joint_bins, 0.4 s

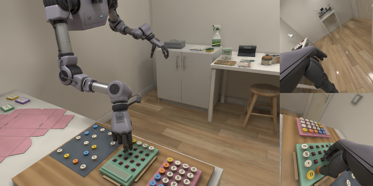R joints 4 14 81 -21 -67 67, 468 -462 70, 2 -1 -100, 49 -87 2, 29, tips 17 25 125, 22 68 125, 5 69 125, -11 40 66, -27 38 59. L joints -40 50 136 13 -55 42, 325 366 202, 0 0 -100, -100 0 0, 96, tips 15 12 123, 26 -105 124, 5 -106 125, -16 -106 122, -40 -102 103. Torso joints 692. Base. Camera 800 -1012 588, -39 82 -42, 91 40 -8

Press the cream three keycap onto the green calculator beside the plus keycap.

98 133 166 134 123 124 75 127 129 127 128 128 128 128 128 128 128 128 128 128 128 128 128 128 128 128 128 128 255 128 128 128 128 128 128 128 128 128 128 128 128 128 128 128 128 128 128 128
